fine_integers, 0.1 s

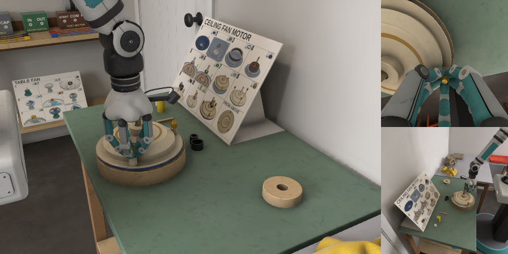R 381 57 90, 0 0 -100, -93 -36 0, 13, tips 0 -14 146, 14 -4 146, 9 12 146, -8 11 147, -13 -5 146. Base. Camera 197 -640 511, 38 80 -46, 90 -43 -1
38129,5729,8956,-25934,17720,82,1271,0,-1445,14648,1353,-405,14642,875,1183,14629,-830,1115,14665,-1314,-465,14609,0,0,0

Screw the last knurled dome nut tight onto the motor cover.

38143,5730,8973,-25967,17671,73,0,0,-945,14448,753,-105,14342,575,683,14429,-530,415,14365,-814,-165,14409,2,-1,0
